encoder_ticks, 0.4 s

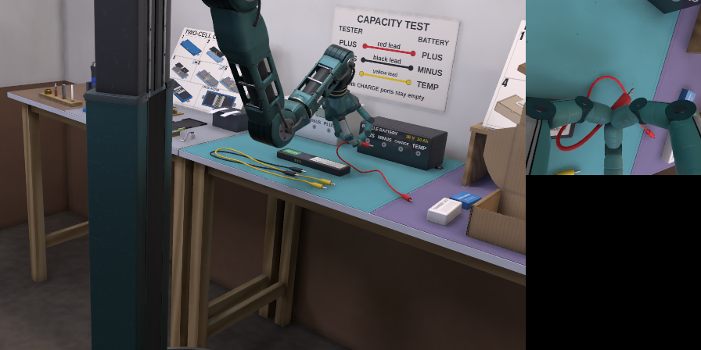R joints -57 21 108 15 -106 95, 370 372 83, 55 4 -84, 65 -64 40, 2, tips 0 -11 136, 5 3 133, -9 5 136. Torso joints 641. Base. Camera 354 -1216 512, -14 94 -32, 98 17 7
1405,2283,3274,2216,848,3129,2,0,-11,136,5,3,133,-9,5,136,641,0,0,2048

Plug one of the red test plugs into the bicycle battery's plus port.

1419,2299,3153,2398,928,2765,0,0,-5,133,0,0,130,-1,0,130,641,0,0,2048
